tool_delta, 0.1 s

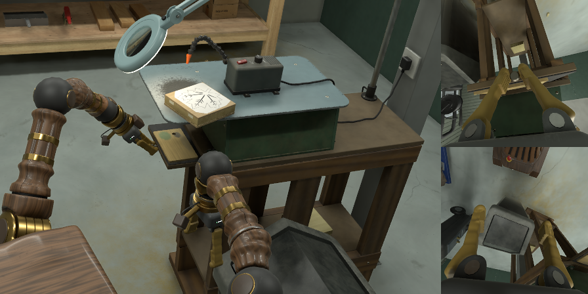R 73 921 956, 0 100 0, -52 0 85, 100. L -87 1058 1500, 64 72 25, -36 1 93, 16. Camera 1047, 7 57 82, 99 -12 0

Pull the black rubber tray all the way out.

R501500500500500500500 L527501474500500500484
